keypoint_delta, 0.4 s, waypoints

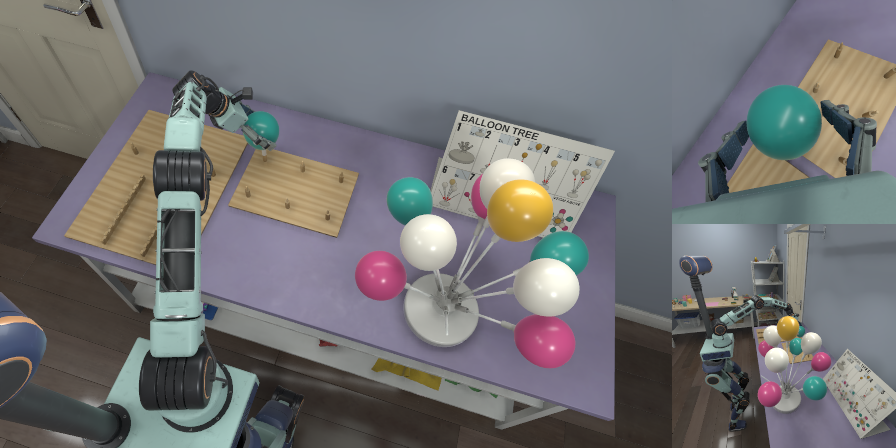R -162 1076 908, 50 82 27, 47 0 -88, 118. Base. Camera 1225, 4 87 49, 100 -5 0

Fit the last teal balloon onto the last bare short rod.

R500500500512500478488500522 B500500500
